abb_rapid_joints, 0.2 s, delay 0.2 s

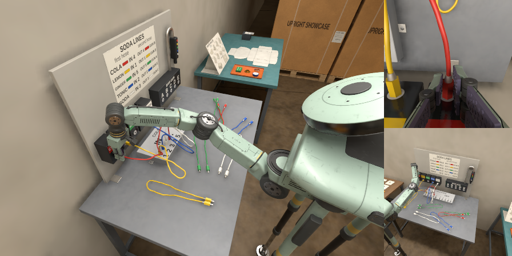R joints 7 109 -85 51 97 -98 31, 865 236 199, 16 4 -99, -25 97 0, 15. Torso joints 618. Base. Camera 247 582 915, 41 -62 -66, -84 -54 -1
MoveAbsJ [6.5,109.2,-84.9,51.2,97.0,-97.8,31.5], vmax, fine, tool0;
g_MoveTo 14.5;
Set_torso [617.7];
Set_base [0.0,0.0,0.0];

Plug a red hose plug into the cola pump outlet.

MoveAbsJ [6.2,109.1,-84.8,50.5,97.3,-98.3,31.2], vmax, fine, tool0;
g_MoveTo 27.7;
Set_base [-0.2,-0.1,0.0];
